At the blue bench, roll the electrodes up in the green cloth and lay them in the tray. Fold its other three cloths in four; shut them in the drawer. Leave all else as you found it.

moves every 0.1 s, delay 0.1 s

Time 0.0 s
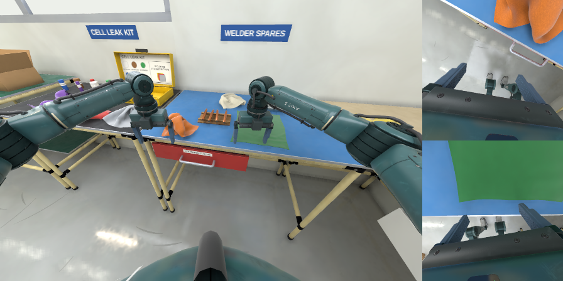C538 R538592362500600500600500501110e588548306 L447588356500600499600500501110e400543299 E500539

hold
E490499
E465495
E432491
E403488
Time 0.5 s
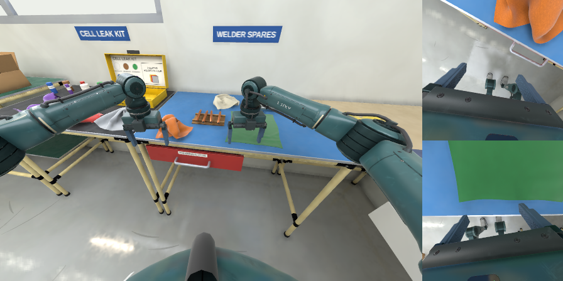C538 R528592364500600500600500509110e582548312 L438588351500600499600500509110e395543291 E496538

E391486
E400487
E429491
hold
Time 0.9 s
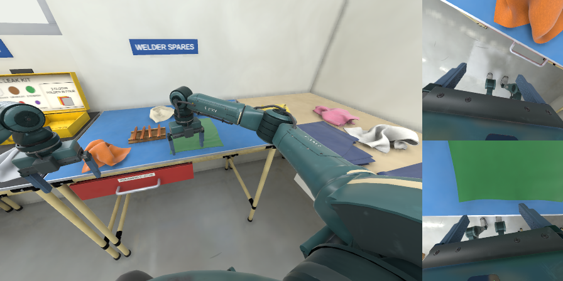C535 R469593363500600500587500550110e539549338 L392589314500600499587500550110e379544241 E471535

hold
hold
hold
hold
hold
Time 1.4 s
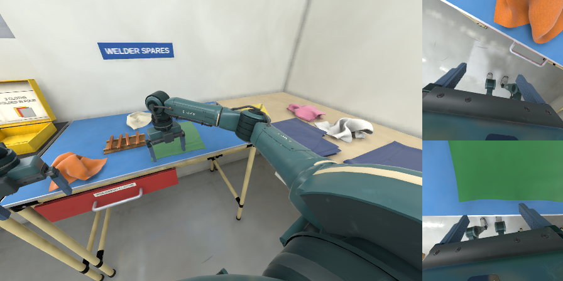C534 R457594360500600500582500557110e530549341 L385589303500600499582500557110e378544230 E466534

hold
R500498500 L500498500
R500494500e500494500 L500494500e500494500
R500488500e500488500 L500488500e500488500
R500482500e500482500 L500482500e500482500
R500478500e500479500 L500478500e500479500
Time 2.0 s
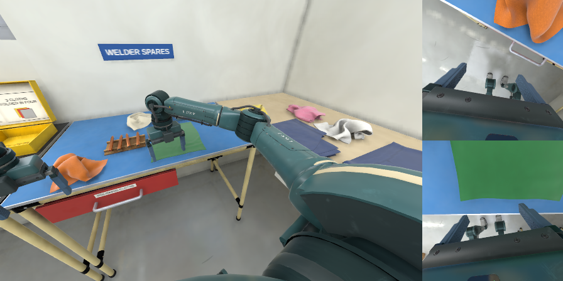C534 R457593360500600500582500557110e530549341 L385589303500600499582500557110e378544230 E466534

R500475500e500477500 L500475500e500477500
R500475500e500477500 L500476500e500477500
R500478500e500478500 L500478500e500479500
R500478500e500478500 L500478500e500479500
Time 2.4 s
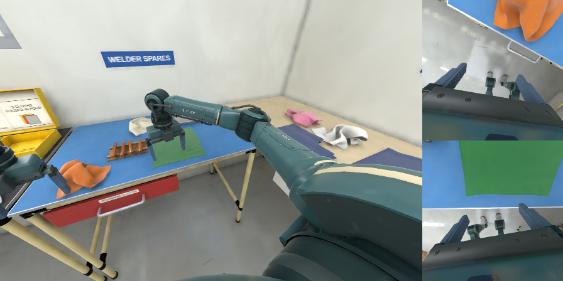C534 R457592360500600500582500557110e529549341 L385587303500600500582500557110e378544230 E466534

R500478500e500478500 L500478500e500478500
R500478500e500478500 L500478500e500478500
R500479500e500479500 L500479500e500479500
R500481500e500480500 L500480500e500480500
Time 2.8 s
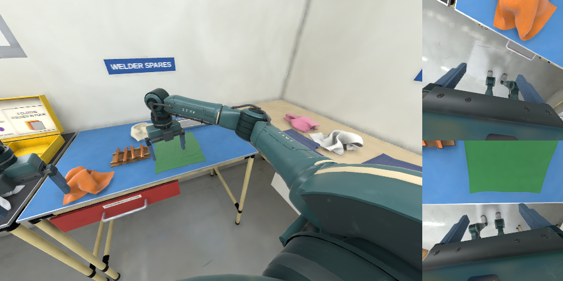C534 R457592360500600500582500557110e529547341 L385587303500600500582500557110e378543230 E466534

R500480500e500480500 L500480500e500479500
R500480500e500480500 L500481500e500479500
R500480500e500480500 L500480500e500480500
R500481500e500480500 L500480500e500481500
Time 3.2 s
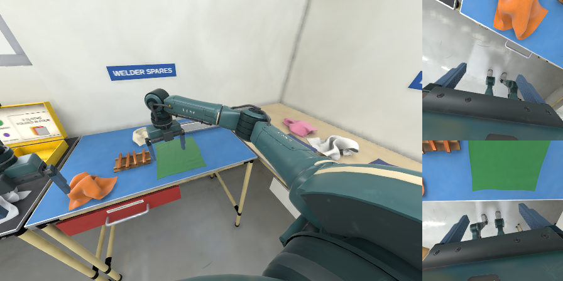C534 R457592360500600500582500557110e529549341 L385587303500600499582500557110e378544230 E466534

R500479500e500479500 L500479500e500479500
R500479500e500479500 L500479500e500479500
R500480500e500480500 L500480500e500479500
R500484500e500482500 L500484500e500481500
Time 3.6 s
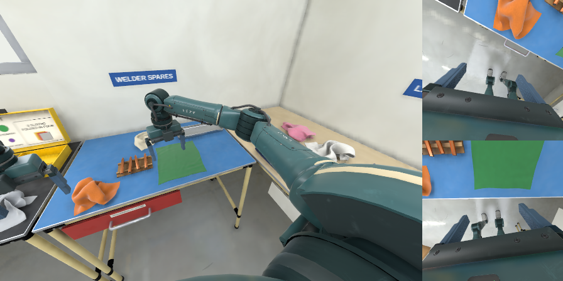C534 R457592360500600500582500557110e529549341 L385587303500600499582500557110e378544230 E466534

R500489500e500486500 L500490500e500486499
L500496500
hold
hold
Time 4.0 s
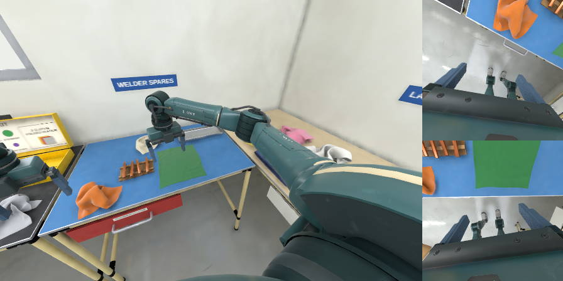C534 R457594360500600500582500557110e529550341 L385589304500600500582500557110e378545230 E466534

hold
hold
R509501498 L499502493
R519504497 L498505484
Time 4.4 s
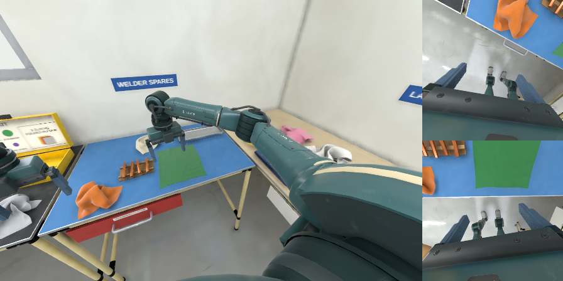C534 R457594360500600500582500557110e530549341 L385589303500600499582500557110e378544230 E466534

R531507495 L497508474
R539509493 L497511468
R543509492 L497513465
R543509492 L496512464
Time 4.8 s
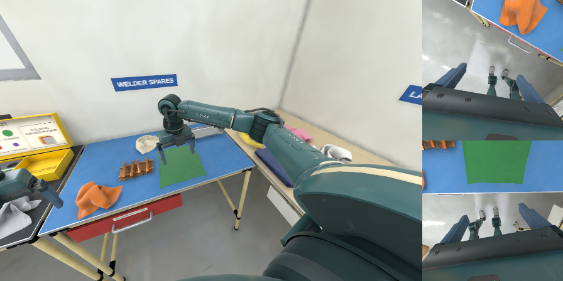C534 R471597357500600501582500557110e547552342 L384593292500600500582500557110e374547216 E466534

R543509492 L496512464
R543510492 L496512465
R544510492 L496513465
R543509492 L496512465
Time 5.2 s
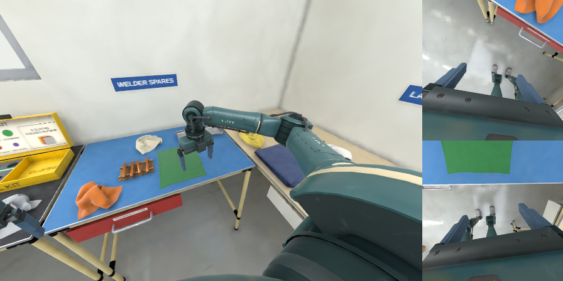C534 R488600354500600501582500557110e562553340 L383598278500600500582500557110e373549204 E466534

R543509493 L496512464
R542509493 L496512465500501500500
R542510492 L496512465
R542510492 L496512465500500500500
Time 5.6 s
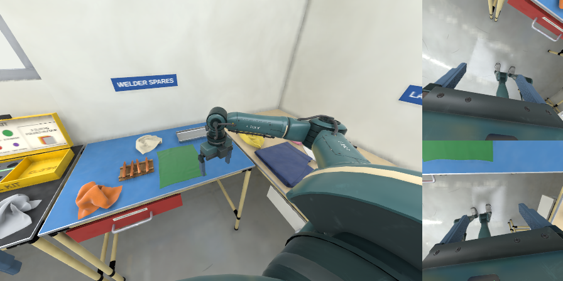C534 R506605351499600500582500557110e580553334 L381603263500600500582500557110e374549189 E466534

R539508493 L496511468
R533507494 L497510473
R525506496 L498508479
R518504497 L498505486
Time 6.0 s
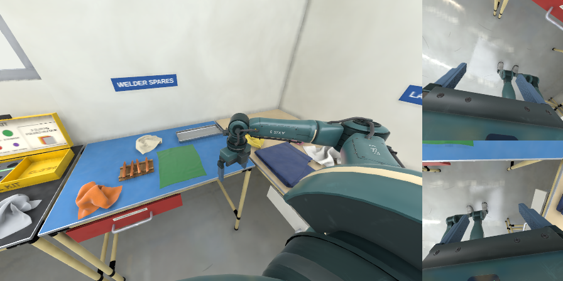C534 R523608348499600500582500557110e594549324 L380608249500600500582500557110e377548175 E466534

R509502499 L499502493
hold
R500500500
hold
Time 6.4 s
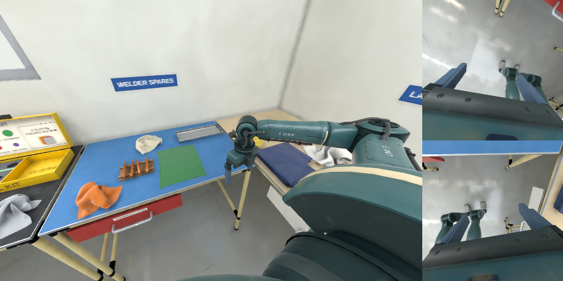C534 R527609348500600500582500557110e598548321 L379609246500600500582500557110e378547171 E466534

R500500500500501500500 B501500499
B508499489
B521496472
B535493455
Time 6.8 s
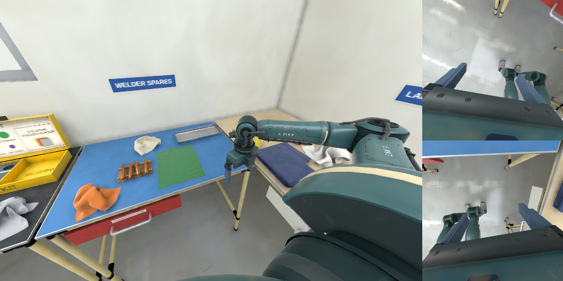C534 R527609348500600500583500556110e597548322 L379609246500600500582500557110e379547170 E466534

B544491445
B545491443
B539493450
B527495465
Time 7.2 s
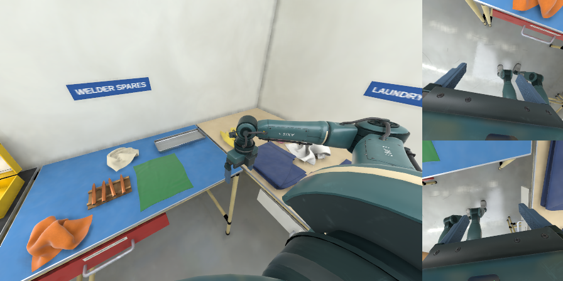C534 R527610347500600500583500556110e597548321 L379609246500600500582500557110e380547166 E466534

B513498483
hold
hold
R500499499
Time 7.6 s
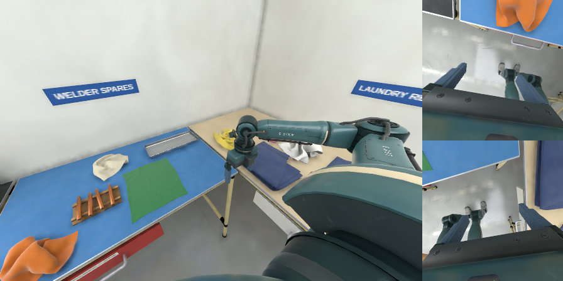C534 R527609348500600500583500556110e598548322 L379609246500600500582500557110e378547171 E466534

hold
hold
hold
E501500
E516504
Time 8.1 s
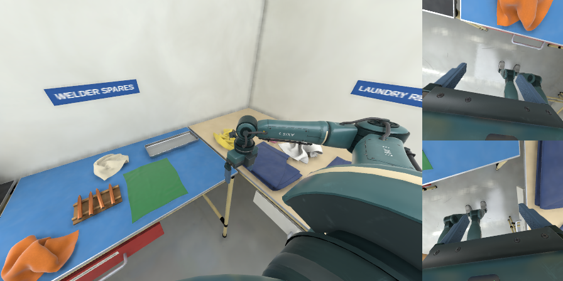C534 R527609348500600500583500556110e598548321 L379609246500600500582500557110e378547171 E466534

E545511
E578519
E602526
E608527
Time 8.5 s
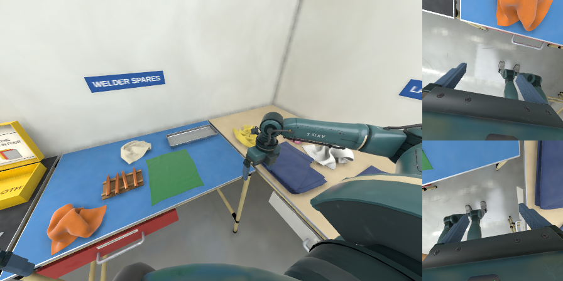C537 R551608340500600500592500539110e615547300 L385608270500600500592500539110e369546197 E477537

E593523
E562515
hold
hold
